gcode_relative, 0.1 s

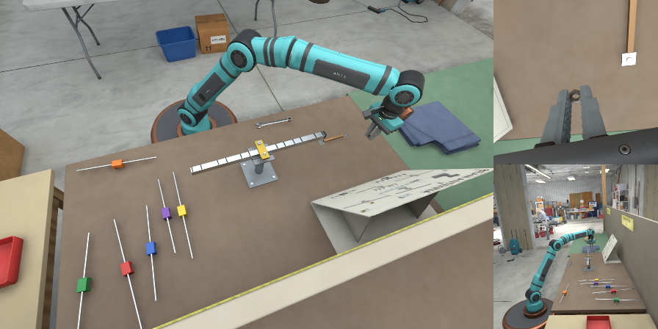R 783 526 106, 0 1 -100, -100 -1 0, 12. Camera 1066 -163 788, -46 25 -85, 44 90 3

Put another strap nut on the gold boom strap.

G91 G1 X-3.5 Y-21.2 Z7.6 A0.1 B0.0 C1.1 S0.1
